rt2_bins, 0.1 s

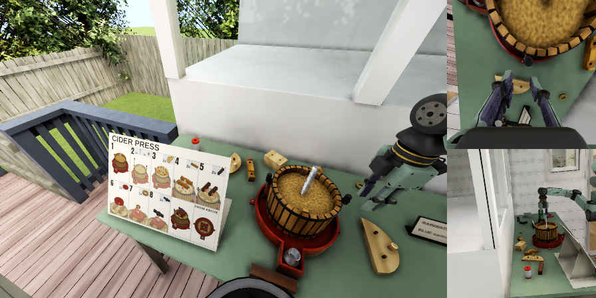R 610 -233 972, -1 -1 -100, 96 27 -1, 32. Base. Head 22 40. Camera 235 32 1350, 71 29 -64, 38 -93 0

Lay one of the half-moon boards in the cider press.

0 127 111 119 129 127 128 184 128 128 128 128 128
